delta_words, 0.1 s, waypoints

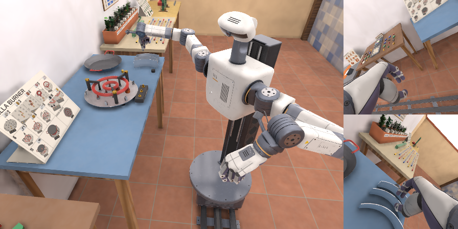R -228 666 1659, 0 99 10, -1 -10 99, 20, tips 15 29 125, 24 64 126, 6 65 125, -10 40 66, -21 39 60. L 194 597 426, 0 100 1, 98 0 18, 25, tips 15 -27 124, 24 -67 126, 7 -67 126, -10 -40 66, -21 -40 60. Base. Camera 819, 0 63 78, 100 1 0

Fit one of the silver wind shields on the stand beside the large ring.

R right 15 down 48 away 54 cw 6 close 1t500500500i500499499m500499500r500500501l500499500 L right 0 close 1t500500500m500500500r500500500l500500499 B500500500
